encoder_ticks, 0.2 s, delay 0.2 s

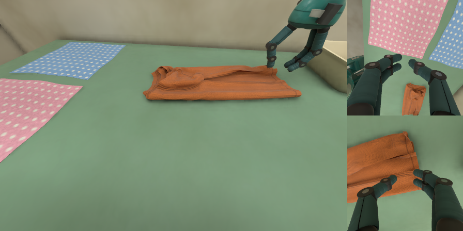R joints 78 61 -78 78 -89 76 -48, 535 -308 65, 0 1 -100, -16 -99 -1, 34, tips 0 -26 145, 12 25 147, -12 25 146. L joints 99 91 -91 112 -77 79 43, 404 356 201, 0 0 -100, 100 7 0, 14, tips 0 16 146, 12 -15 147, -12 -15 147. Torso joints 482. Base. Head 0 49. Camera 186 0 235, 66 0 -75, 0 -100 0
2938,2739,1164,2932,1037,2910,1503,34,0,-26,145,12,25,147,-12,25,146,3175,3087,1009,3326,1176,2943,2539,14,0,16,146,12,-15,147,-12,-15,147,482,0,0,2048,2049,2603

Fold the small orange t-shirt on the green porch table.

2925,2733,1161,2923,1025,2895,1396,35,0,-27,145,12,25,147,-12,25,147,3176,3087,1009,3325,1176,2943,2539,13,0,16,146,12,-15,147,-12,-16,147,482,0,0,2048,2048,2603
